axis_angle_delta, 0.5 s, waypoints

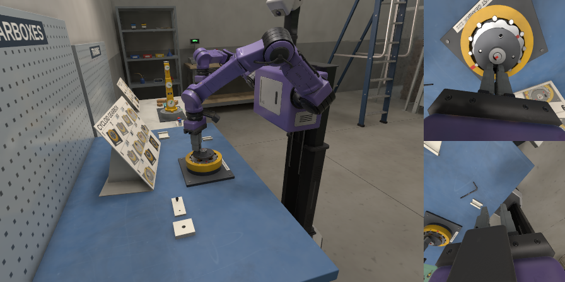R 380 -260 202, 0 0 -100, -71 -71 0, 26. L 519 117 96, 0 0 -100, 73 69 0, 9. Base. Camera 702 979 514, -25 -88 -41, -96 29 -3

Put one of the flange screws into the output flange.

right position: 0.0 0.0 0.0
left position: 0.0 0.0 -0.3; rotation: 0.00 0.00 -1.00 29.5; gripper: 0.0
base: 0.0 0.0 0.0
